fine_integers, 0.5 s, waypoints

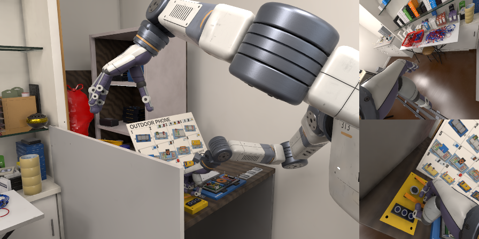R 453 -439 839, 11 12 -99, 72 -69 0, 8, tips 17 30 107, 18 63 107, 6 43 75, -10 40 66, -21 39 60. L 618 -93 1225, 0 0 -100, -100 0 0, 96, tips 15 12 123, 21 -106 124, 4 -106 125, -13 -107 122, -28 -104 102. Base. Camera 498 531 1311, -1 -98 -18, -100 1 -1
45311,-43912,83888,-28252,-11983,-2210,805,1720,3040,10674,1788,6345,10737,625,4344,7458,-988,4028,6561,-2095,3921,5958,61807,-9322,122507,22219,-22207,0,9600,1505,1197,12309,2111,-10565,12424,396,-10618,12530,-1256,-10691,12154,-2816,-10436,10223,0,0,0

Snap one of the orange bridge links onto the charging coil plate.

45036,-43995,82905,-28423,-11619,-2224,811,1701,2933,10575,1785,6344,10729,611,4380,7428,-1023,4026,6487,-2142,3926,5976,61825,-9356,122450,22212,-22204,-18,9600,1504,1197,12309,2112,-10565,12424,396,-10618,12530,-1257,-10691,12154,-2817,-10436,10223,11,17,-4
